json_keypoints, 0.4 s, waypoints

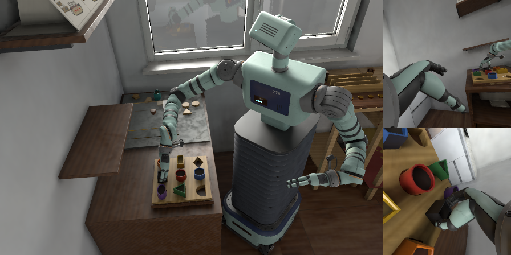R 560 -253 59, 23 -24 -95, 70 72 -1, 37, tips 12 14 104, 20 63 105, 5 64 105. L 309 248 163, 27 -74 -62, -84 14 -53, 81, tips 13 10 103, 18 -89 104, 3 -90 105. Base. Camera 1043 440 1005, -55 -55 -63, -67 74 -6
{"right": {"points": [533.2, -224.4, 172.4, 540.3, -273.2, 59.3, 580.3, -232.3, 58.7], "thumb": [12.3, 13.7, 104.3], "index": [19.9, 63.4, 105.3], "middle": [5.4, 63.6, 105.3]}, "left": {"points": [276.5, 337.0, 237.2, 266.6, 255.0, 136.6, 350.8, 241.2, 189.9], "thumb": [12.8, 10.3, 103.3], "index": [17.8, -89.0, 104.3], "middle": [3.4, -89.5, 105.2]}, "base": [0.0, 0.0, 0.000]}

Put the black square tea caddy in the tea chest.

{"right": {"points": [533.3, -225.4, 170.7, 538.9, -275.9, 57.7, 582.0, -231.7, 57.0], "thumb": [12.1, 11.2, 104.4], "index": [20.1, 66.3, 105.1], "middle": [5.6, 66.5, 105.3]}, "left": {"points": [276.6, 337.1, 237.2, 266.6, 255.1, 136.6, 350.9, 241.3, 189.8]}}
